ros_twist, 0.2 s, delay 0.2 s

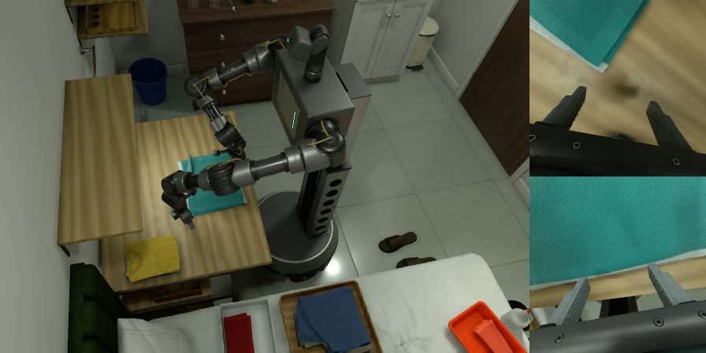R 318 -84 809, 0 0 -100, 0 -100 0, 80. L 587 116 809, -15 -5 -99, -35 94 0, 83. Base. Camera 598 1029 2429, -20 -53 -82, -96 29 5

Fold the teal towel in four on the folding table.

right_twist: {linear: {x: 0.013, y: 0.013, z: -0.001}, angular: {x: 0.00, y: 0.00, z: 0.09}}
right_gripper: {position: 0.080}
left_twist: {linear: {x: 0.002, y: -0.019, z: -0.001}, angular: {x: -0.01, y: 0.00, z: -0.02}}
left_gripper: {position: 0.083}
cmd_vel: {linear: {x: -0.010, y: 0.000}, angular: {z: -0.08}}
